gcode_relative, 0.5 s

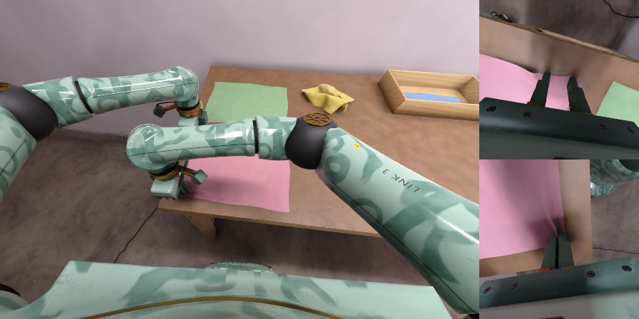R 351 181 14, -1 0 -100, -100 2 1, 2. L 547 173 14, 0 1 -100, 100 -2 0, 30. Base. Camera 167 4 482, 54 3 -84, 6 -100 0

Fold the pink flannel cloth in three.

T1 G91 G1 X0.0 Y0.0 Z0.0 A0.0 B0.0 C0.0 S2.9
T2 G91 G1 X0.7 Y-0.2 Z6.4 A-0.1 B-0.7 C0.0 S32.7
